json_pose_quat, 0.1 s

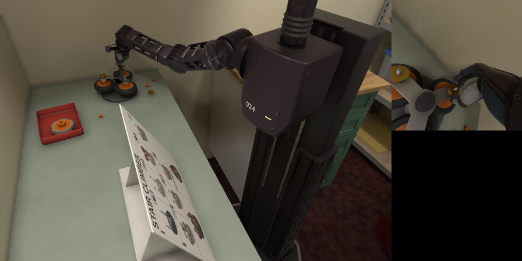R 166 -778 105, 1 1 -100, -16 -99 -1, 18, tips 11 24 104, 20 56 105, 5 55 104, -8 34 52, -17 33 47. Base. Camera 629 372 746, -47 -60 -65, -80 61 2
{"arm": {"position": [0.166, -0.778, 0.105], "rotation": [0.006, -0.997, 0.081, -0.004], "gripper": 0.018, "thumb": [0.011, 0.024, 0.104], "index": [0.020, 0.056, 0.105], "middle": [0.005, 0.055, 0.104], "ring": [-0.008, 0.034, 0.052], "little": [-0.017, 0.033, 0.047]}, "base": [0.000, 0.000, 0.000]}

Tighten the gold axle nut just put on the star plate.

{"arm": {"position": [0.167, -0.778, 0.105], "rotation": [0.001, -0.964, 0.266, -0.002], "gripper": 0.003, "thumb": [0.015, 0.041, 0.098], "index": [0.018, 0.047, 0.102], "middle": [0.005, 0.048, 0.101], "ring": [-0.008, 0.034, 0.050], "little": [-0.017, 0.033, 0.046]}}
